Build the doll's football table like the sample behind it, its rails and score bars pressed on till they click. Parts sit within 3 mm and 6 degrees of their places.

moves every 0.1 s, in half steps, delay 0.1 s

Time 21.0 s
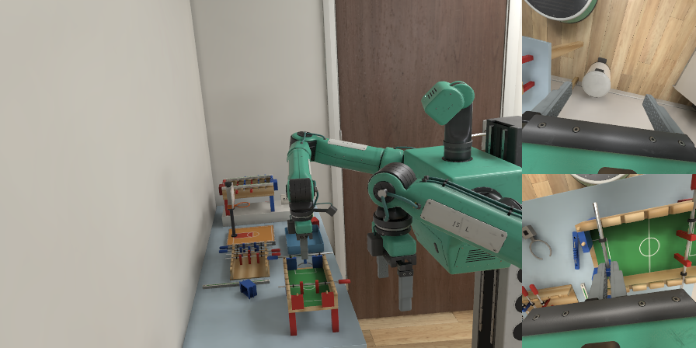C516 R521665564500600500500500400006e534597656 L555623444500600500506500400110e629600397

R501528504
R501518502
R502512501
hold
hold
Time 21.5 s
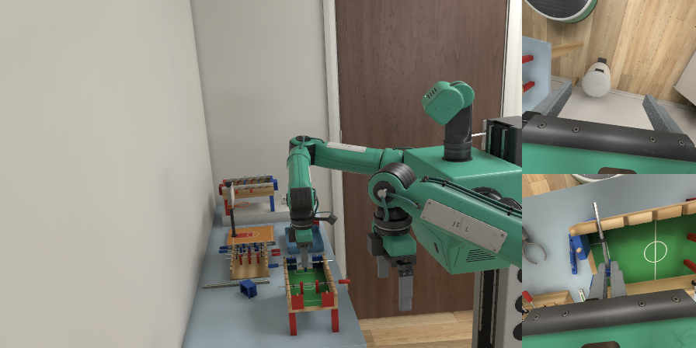C516 R521671564500600500500500400006e533601656 L555623444500600500506500400110e629600397

R501498502
hold
hold
hold
R502498501500500500518
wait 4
R503488503
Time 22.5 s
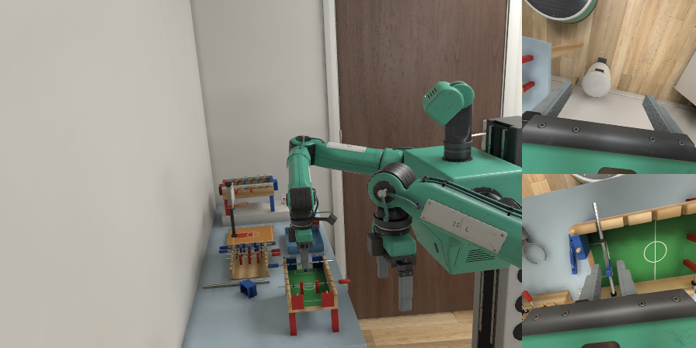C516 R521671564500600500500500400024e533601656 L555623444500600500506500400110e629600397

R503472503
R498448507
R493428512
R478430531
R461450553
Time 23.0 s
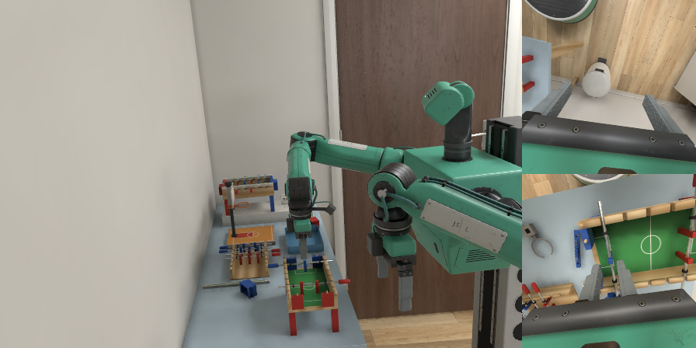C516 R520661565500600500500500400024e534597658 L555623444500600500506500400110e629600397

R446480572e525498549
R437500585
R430516589
R432528588
R433534586
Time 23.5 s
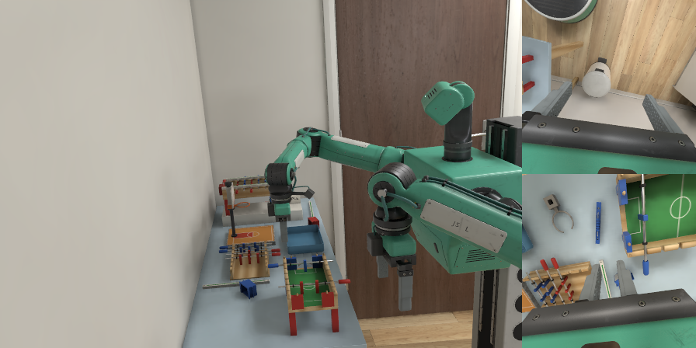C516 R505657584500600500500500400024e541597671 L555623444500600500506500400110e629600397

R433536586500500500500
R435538585e514522525
R434538588e512518521
R435538585502500499500
R438542582
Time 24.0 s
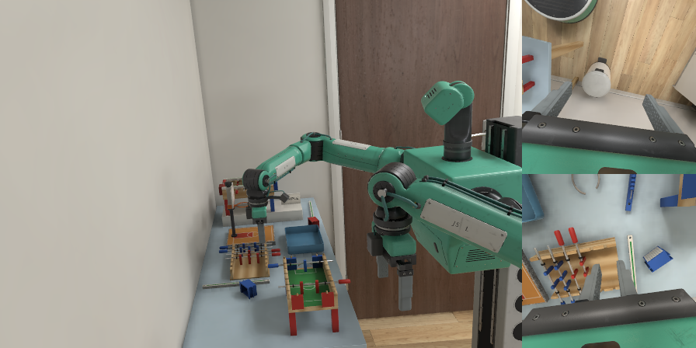C516 R486667607501600499500499400024e546604680 L555623444500600500506500400110e629600397

R450544566
R465548545
R480542524
R494530508 L502498501
R501516502
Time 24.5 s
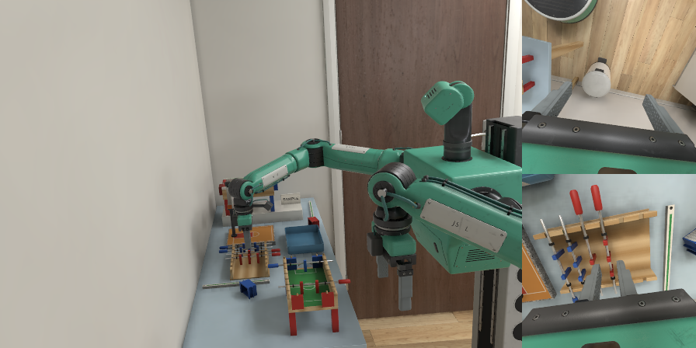C516 R474679623502600500500500400024e546611681 L555623444500600500506500400110e629600397

hold
hold
R502504499
R502512499
R500522500
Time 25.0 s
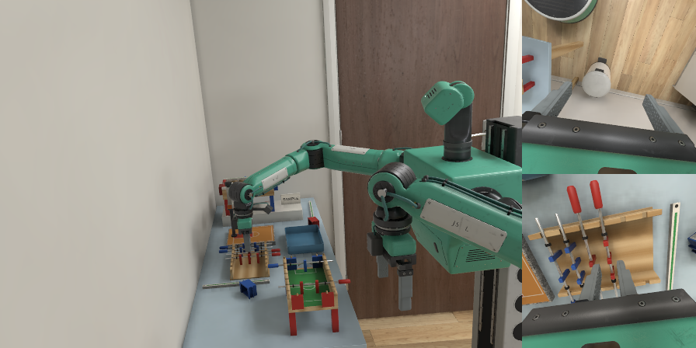C516 R474682623501600500500500400024e546612681 L555623444500600500506500400110e629600397

R501530502499498502500
R502532501
R502528501
R500518500
R502512499
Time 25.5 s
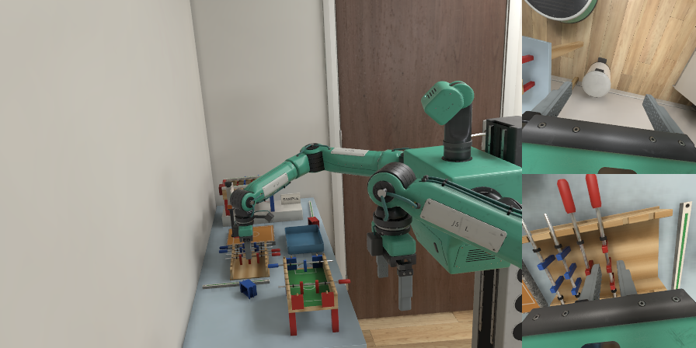C516 R474689623500600500501500400024e545616681 L555623444500600500506500400110e629600397

hold
R502500501
hold
hold
R502498501500500500476
hold
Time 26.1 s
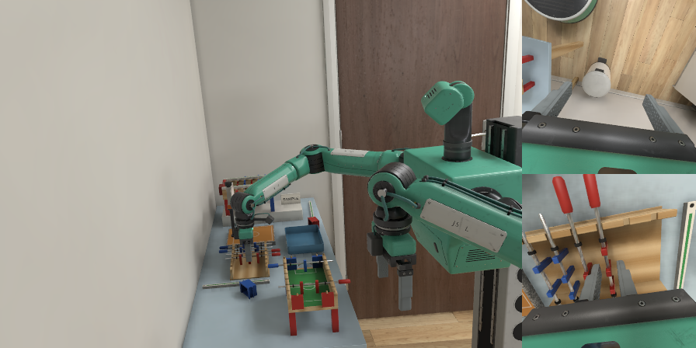C516 R474691622500600500501500400024e545616681 L555623444500600500506500400110e629600397

hold
hold
R501496502
R501480502e499488498
R504458499e502478501
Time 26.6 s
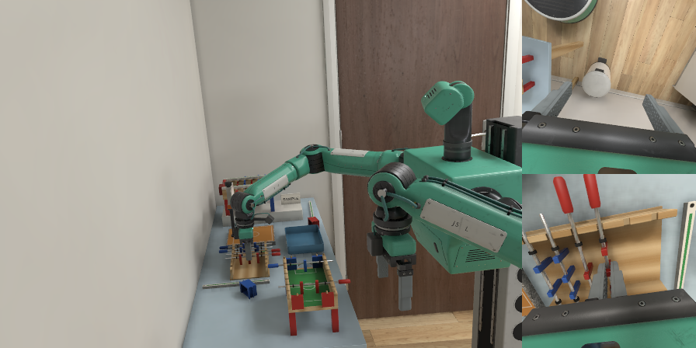C516 R474691623500600500501500400006e545616681 L555623444500600500506500400110e629600397

R509432489e502468499
R518414474
R534420451
R548432428
R558444413
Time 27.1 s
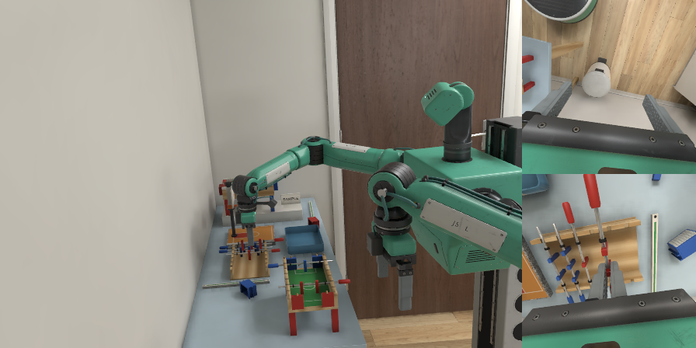C516 R479673615500600500501500400006e546608681 L555623444500600500506500400110e629600397

R562450405
R565452400
R565452400e477466457
R565456402500502500500
R567462400
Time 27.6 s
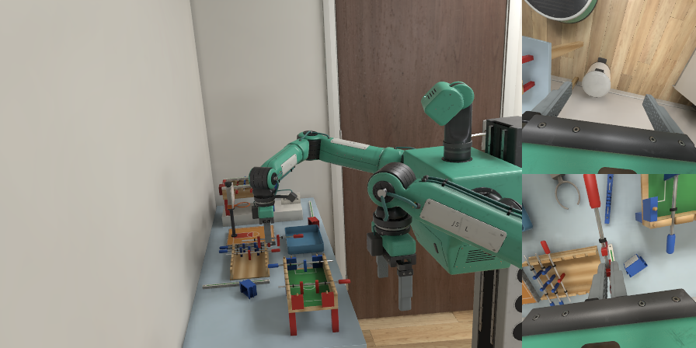C516 R496659588500600500501500400006e541600672 L555623444500600500506500400110e629600397

R567476400
R568484397
R568494397e471484421
R565500400e474484418
R557512415
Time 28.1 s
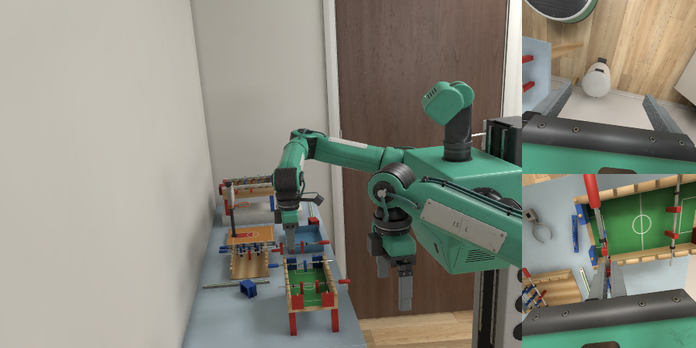C516 R513655560500600501500501400006e533594654 L555623444500600500506500400110e629600397

R542522438498500501500
R524524468
R511522488
R504514499
hold
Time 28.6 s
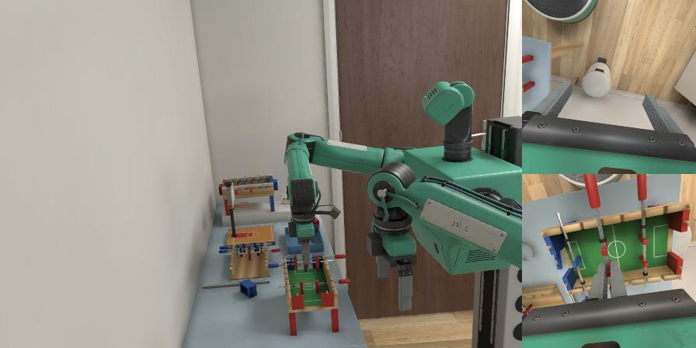C516 R521660548500600500500500400006e529595641 L555623444500600500506500400110e629600397

hold
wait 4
R501498504
hold
hold
hold
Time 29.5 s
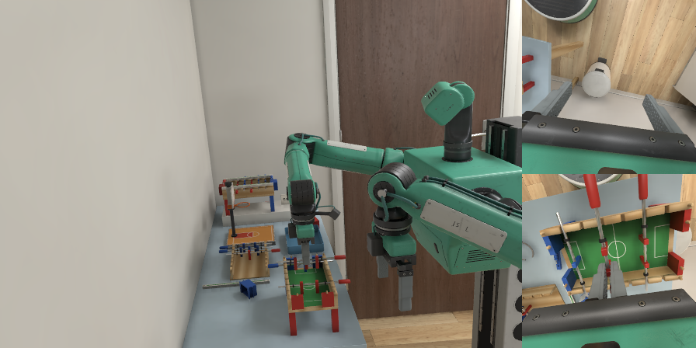C516 R521661549500600500500500400006e529596642 L555623444500600500506500400110e629600397

R502506501
R502516501
R502528501
R502538501
R502538501
R502530501
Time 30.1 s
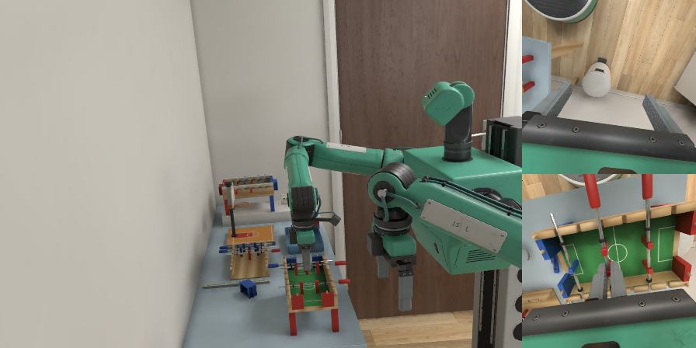C516 R521667548500600500500500400006e529599641 L555623444500600500506500400110e629600397

R501520502
R501512502
hold
hold
hold
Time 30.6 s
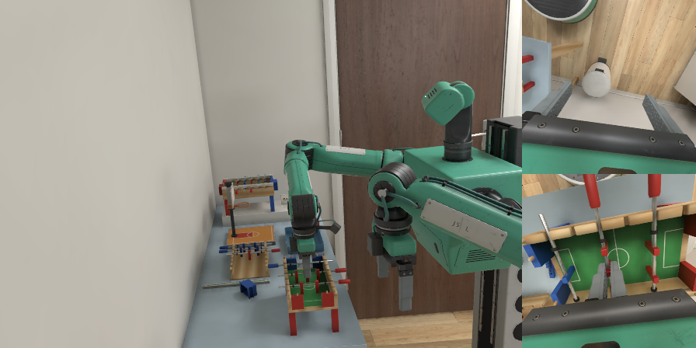C516 R521671548500600500500500400006e528602641 L555623444500600500506500400110e629600397

R501498502
hold
hold
hold
R502498501500500500518
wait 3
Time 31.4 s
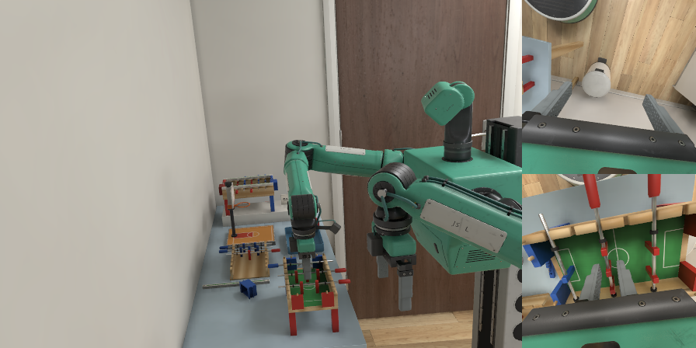C516 R521671548500600500500500400024e528602641 L555623444500600500506500400110e629600397

R501494502
R503478503
R500460508
R494440516
R485438534
R469454559
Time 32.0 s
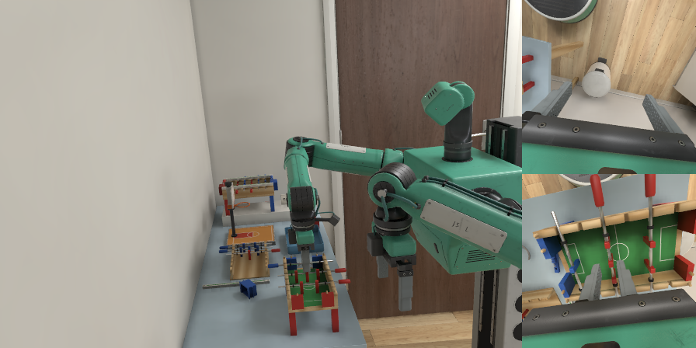C516 R520664550500600500500500400024e529598643 L555623444500600500506500400110e629600397

R455474584
R449490596e525504574
R446498601500498500500e530504575
R446504601
R444512601
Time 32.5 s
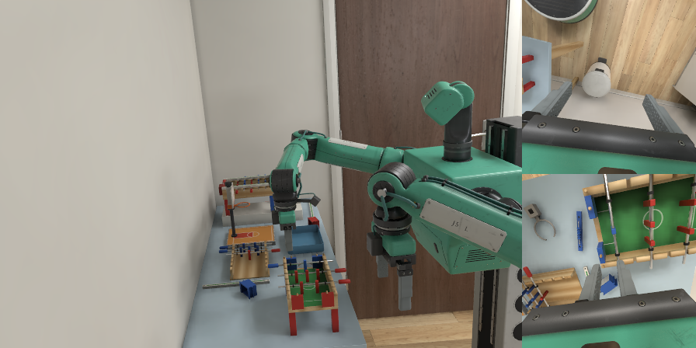C516 R508657571500600500501500400024e536597661 L555623444500600500506500400110e629600397

R443522600
R445530599
R447534598
R447536598e524518539
R447536598502500499500
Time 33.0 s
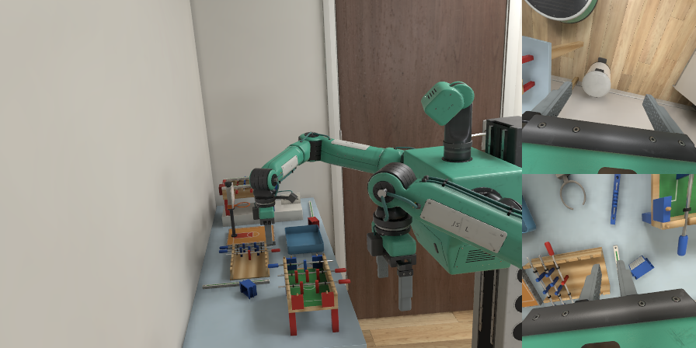C516 R493664597501600500501500400024e543603677 L555623444500600500506500400110e629600397

R449534596
R447536597
R449538590
R460540576
R472538554
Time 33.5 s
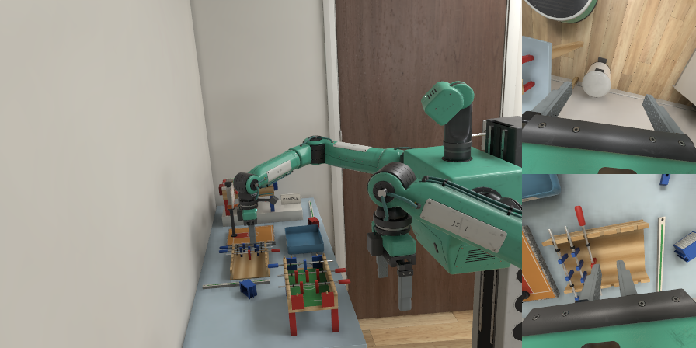C516 R478674623501600500501500400024e548609684 L555623444500600500506500400110e629600397

R486532529
R495522510
R501508502500500500500
hold
hold
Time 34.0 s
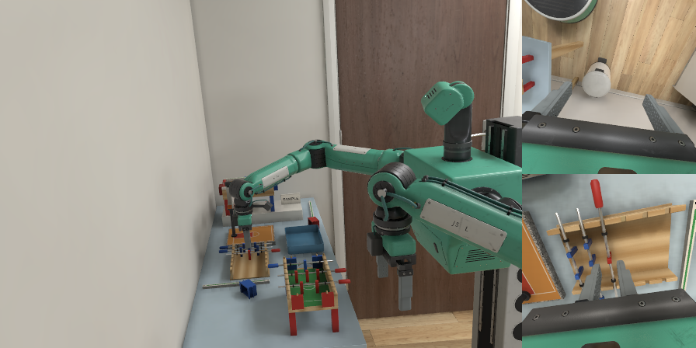C516 R474682631501600500501500400024e549613685 L555623444500600500506500400110e629600397

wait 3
R502498499
hold
R502498499
hold
hold
R502504501
R502512501
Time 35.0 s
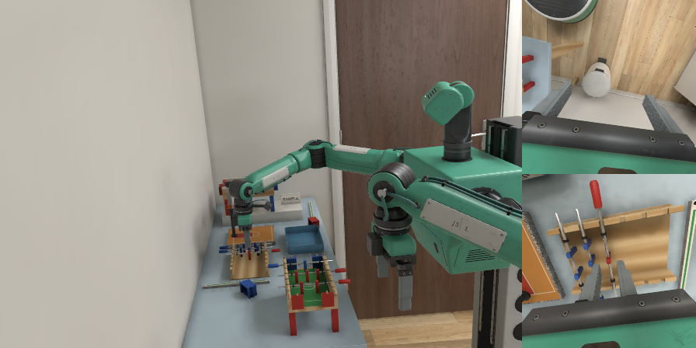C516 R474682630501600500501500400024e549613685 L555623444500600500506500400110e629600397

R502524501
R500532500499502502500
R500534500
R502528501e499506498
R502518501
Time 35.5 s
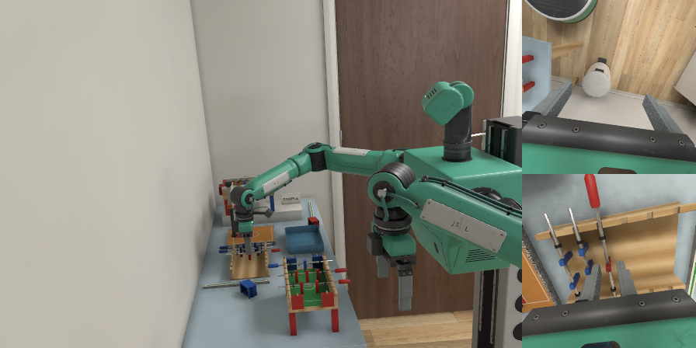C516 R474689630500600500500500400024e548616685 L555623444500600500506500400110e629600397

R502510501
hold
hold
hold
R500498500500500500476
hold
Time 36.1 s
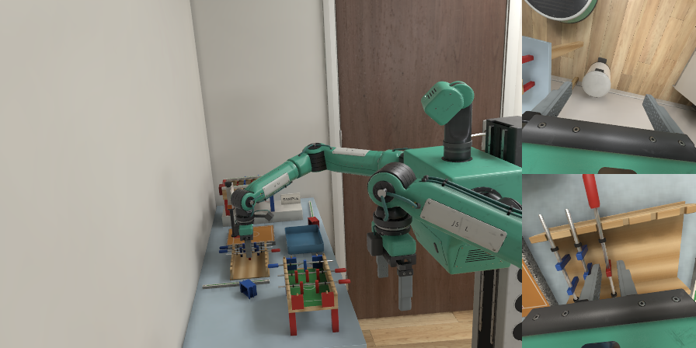C516 R474691630500600500500500400024e548616685 L555623444500600500506500400110e629600397

hold
hold
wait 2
R502490501
R502472501
R503446497
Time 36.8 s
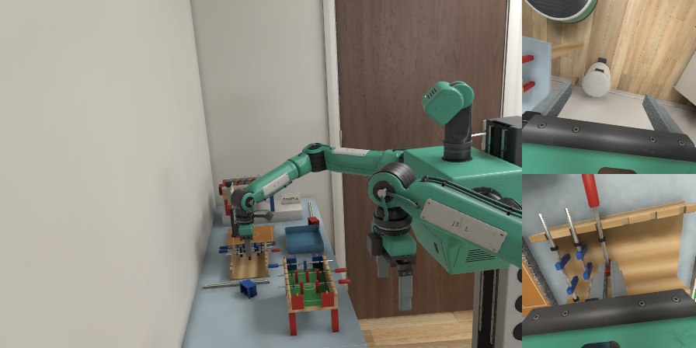C516 R474691630500600500500500400006e548616684 L555623444500600500506500400110e629600397

R508420491
R516412475
R525420449
R534438424
R544452406e479472469
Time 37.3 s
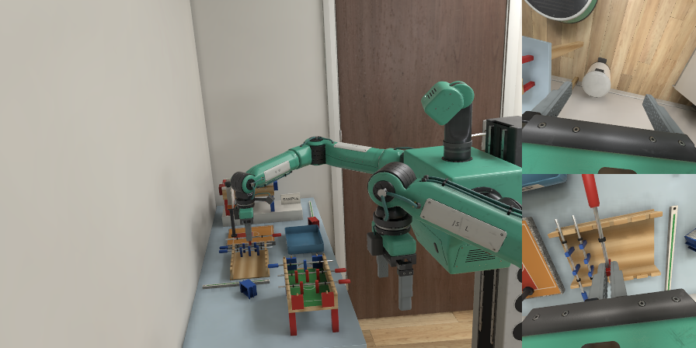C516 R477672624500600500500500400006e549609684 L555623444500600500506500400110e629600397

R547458397e474468460
R549460396
R549460396
R549458396
R548462399
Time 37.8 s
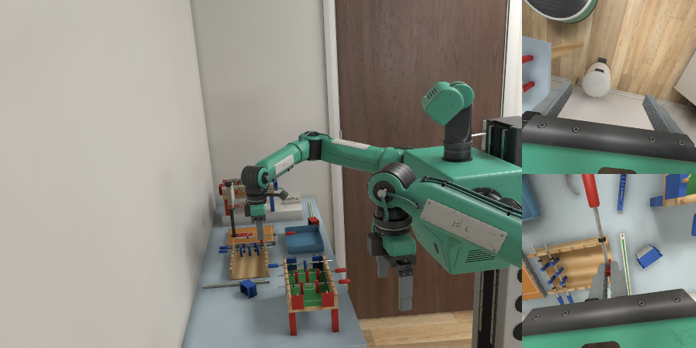C516 R489660597500600500500500400006e542601674 L555623444500600500506500400110e629600397

R549464396
R549470394e468476426
R551482394e472476423
R550490392
R551496389
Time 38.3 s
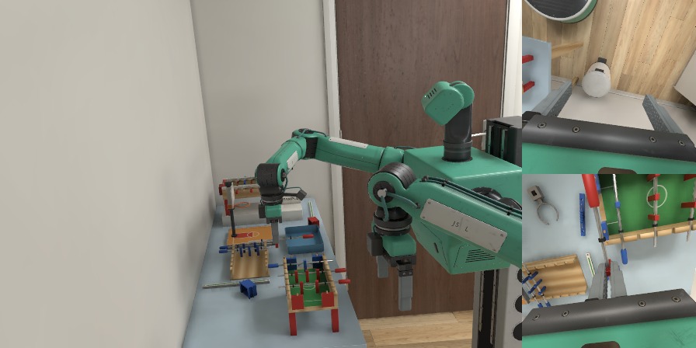C516 R501652569500600500500500400006e534595656 L555623444500600500506500400110e629600397

R548498392
R551500394
R549500396e487488404
R548502399499500502500e491492405
R540512416e493504419
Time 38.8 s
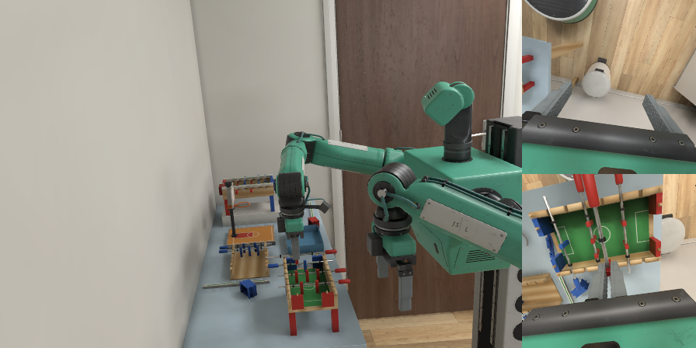C516 R515652539501600500500500400006e528592631 L555623444500600500506500400110e629600397

R529528442
R516534468
R505532490
R502520501
R503508503
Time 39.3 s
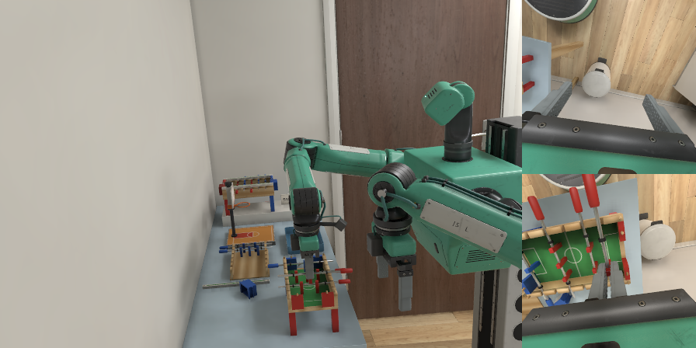C516 R521659524500600500500500400006e527595618 L555623444500600500506500400110e629600397

hold
hold
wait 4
R501498504
hold
hold
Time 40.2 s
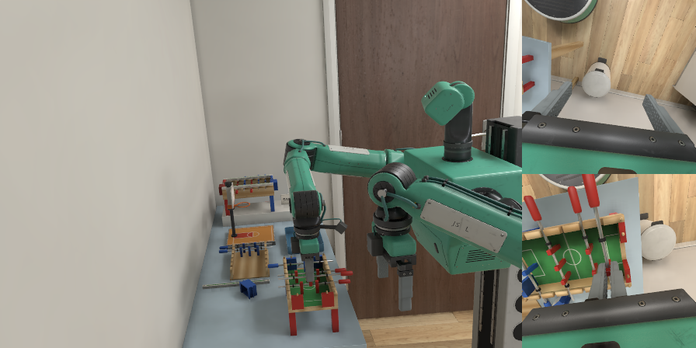C516 R521661524500600500500500400006e527596618 L555623444500600500506500400110e629600397

hold
R502504501
R502514501
R501528502
R501538502
R501536502
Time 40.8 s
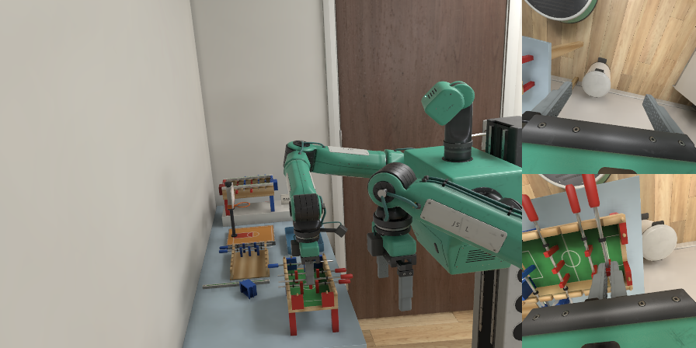C516 R521664524500600500500500400006e526598618 L555623444500600500506500400110e629600397

R502530501
R502520501
R502512501
hold
hold
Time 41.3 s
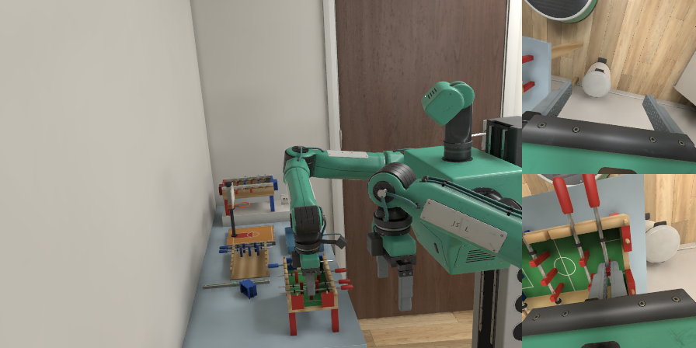C516 R521671524500600500500500400006e526602617 L555623444500600500506500400110e629600397

R501502504501500502518
hold
hold
R502498501
R502494501
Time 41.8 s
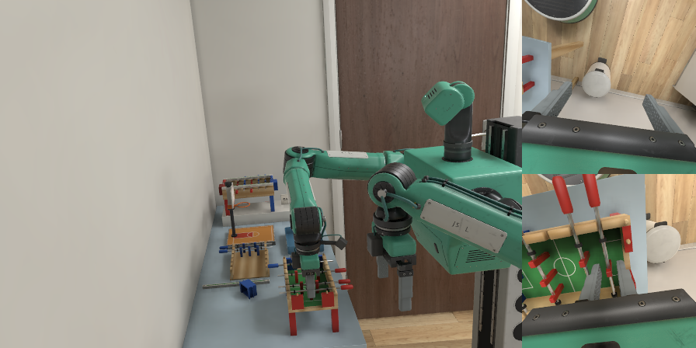C516 R521672524500600500500500400024e526602617 L555623444500600500506500400110e629600397

R502478501
R501458504
R497436511
R493422525
R482438553e508468550
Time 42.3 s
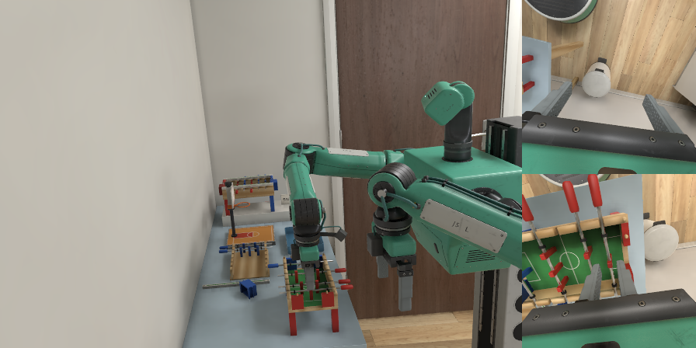C516 R521664525499600500500500400024e526598618 L555623444500600500506500400110e629600397

R469460582e509480574
R461482603499500498500e510498591
R455494613e513506596
R453500618
R457500617
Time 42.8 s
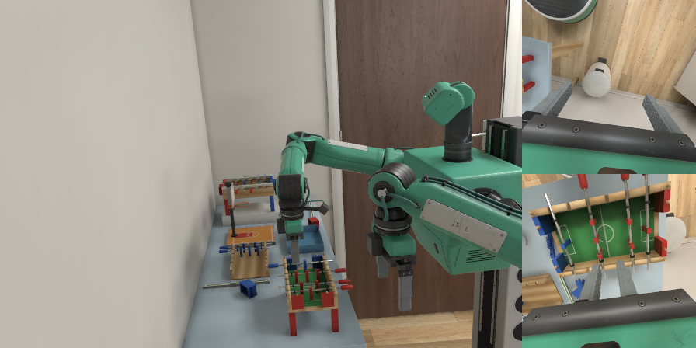C516 R512655547500600500500500400024e529593639 L555623444500600500506500400110e629600397

R457498617
R455500617
R455506617e530514575
R454514615e533512570
R455522611502500499500
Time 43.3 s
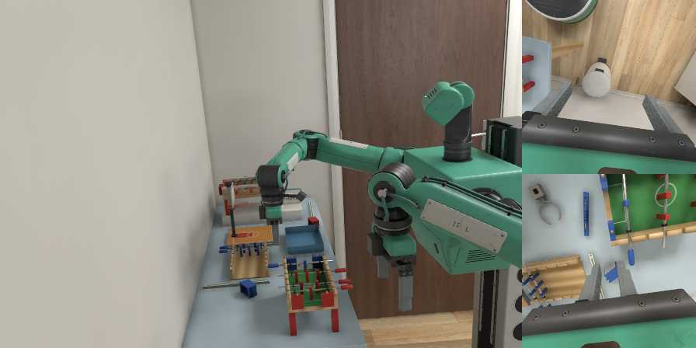C516 R499655578500600500501500400024e537597664 L555623444500600500506500400110e629600397

R457530612
R457534612499500498500
R455536613
R455536611e526520538
R457536610
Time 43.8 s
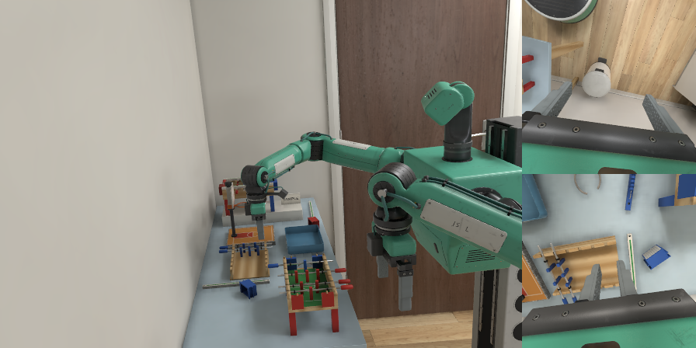C516 R486664608502600499501499400024e546604680 L555623444500600500506500400110e629600397

R456536608
R461538603
R469544580
R479548556
R490542530
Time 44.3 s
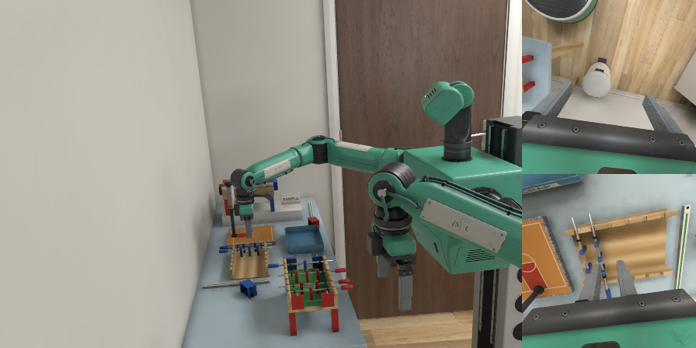C516 R475674635502600499501499400024e552610688 L555623444500600500506500400110e629600397

R496528509
R500514500
R502502499
hold
hold
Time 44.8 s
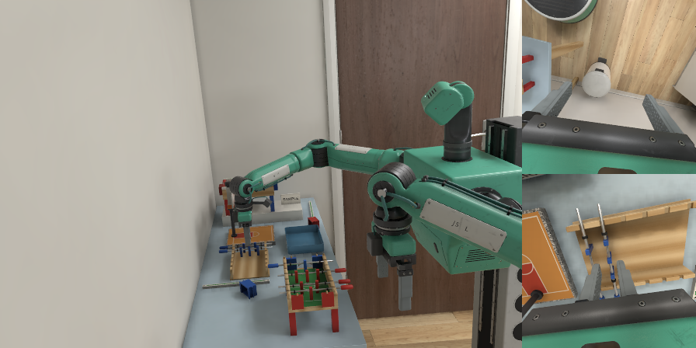C516 R474682639501600500501500400024e552613688 L555623444500600500506500400110e629600397

hold
hold
R502498499
R501498498
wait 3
R502504501
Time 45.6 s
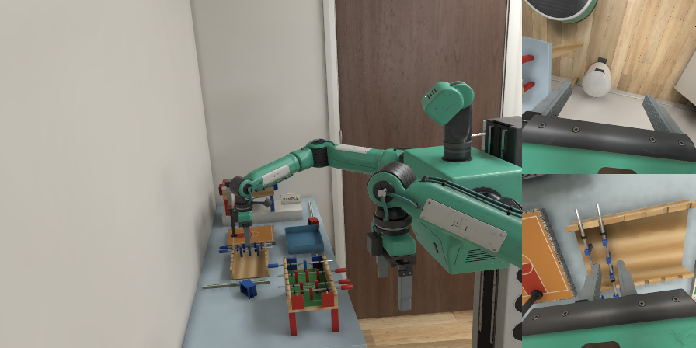C516 R474682638501600500501500400024e552613688 L555623444500600500506500400110e629600397

R502512501
R502524501
R501532502501500502500e494504493
R500532500e497508497
R502526499e497514497
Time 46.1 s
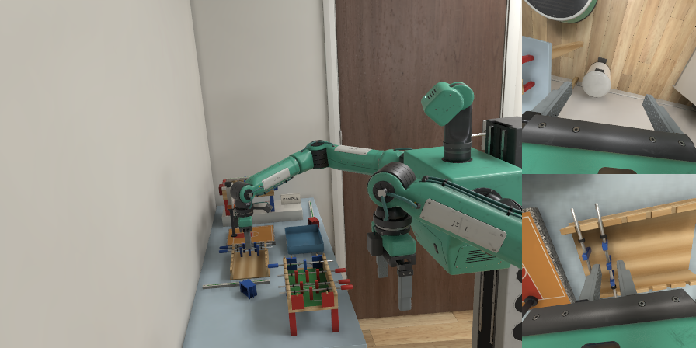C516 R474688639501600500501500400024e551614688 L555623444500600500506500400110e629600397

R502520501e499508498
R502514501
hold
hold
R502498501
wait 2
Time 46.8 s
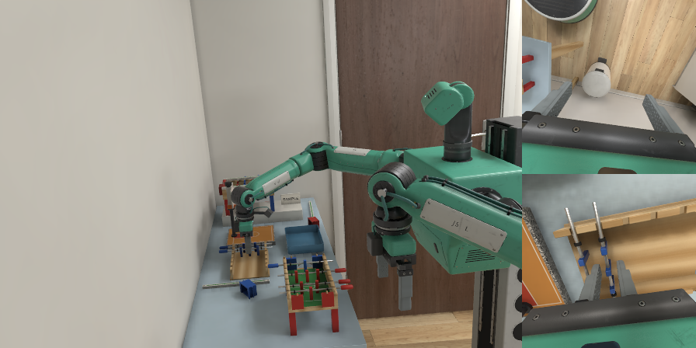C516 R474691639500600500501500400024e551616688 L555623444500600500506500400110e629600397

hold
R502498499500500500476
hold
hold
hold
R502488501
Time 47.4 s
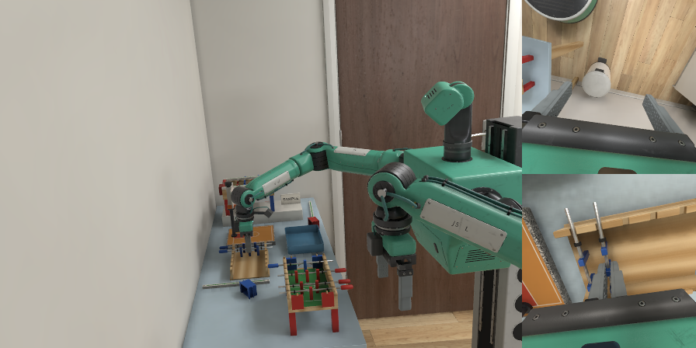C516 R474691638501600500501500400006e551616688 L555623444500600500506500400110e629600397

R502472501
R503448497
R509426487
R519420465
R532432439
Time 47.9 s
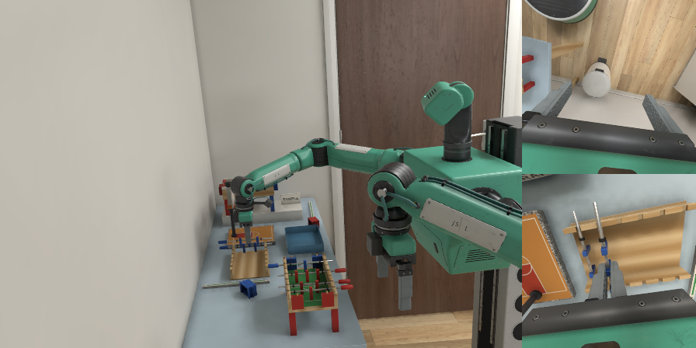C516 R475679636500600500500500400006e552612688 L555623444500600500506500400110e629600397

R541448417
R549458403500500500500e480476474
R552462398e477476469
R552464398e472476462
R552464398e471478458
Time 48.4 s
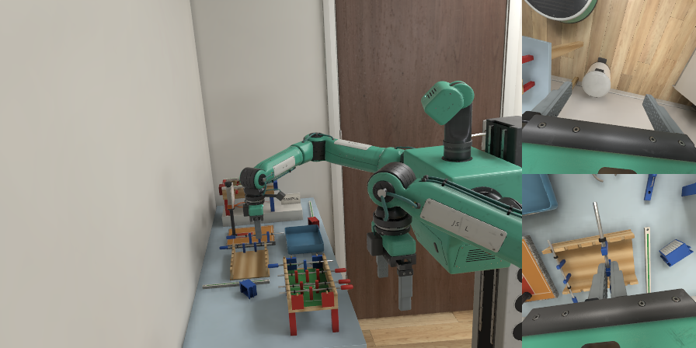C516 R486666612500600500501500400006e549605684 L555623444500600500506500400110e629600397

R554462397e470478454
R552464398e469478449
R552464398e466476441
R552470398e467478435
R551476396e467478428
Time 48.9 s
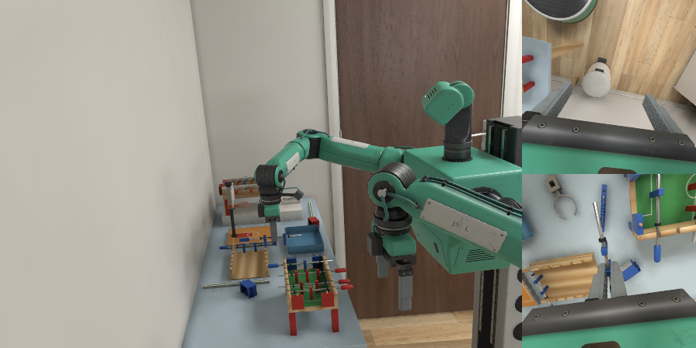C516 R500657584500600500500500400006e540599671 L555623444500600500506500400110e629600397

R553486395
R553492395
R553498395
R553500395
R548508407e479494414
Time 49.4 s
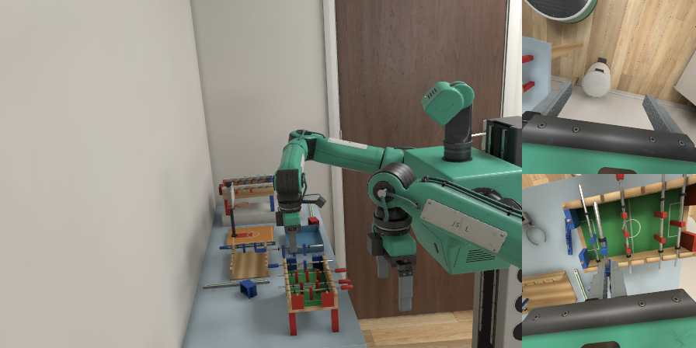C516 R514654555500600501500501400006e532594649 L555623444500600500506500400110e629600397

R537518427
R524524454
R513524480
R505516496
R502506501
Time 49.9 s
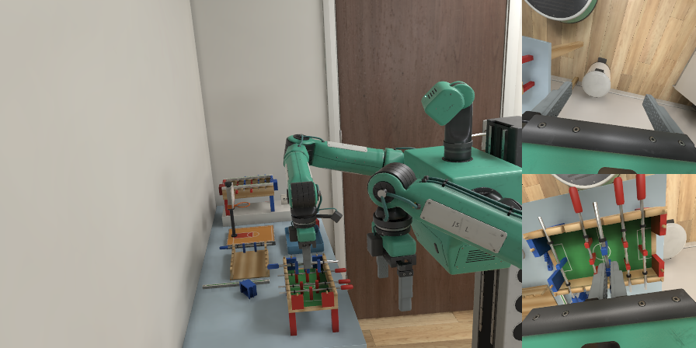C516 R521660540501600500500500400006e528595633 L555623444500600500506500400110e629600397

hold
hold
hold
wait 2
R502498506
hold
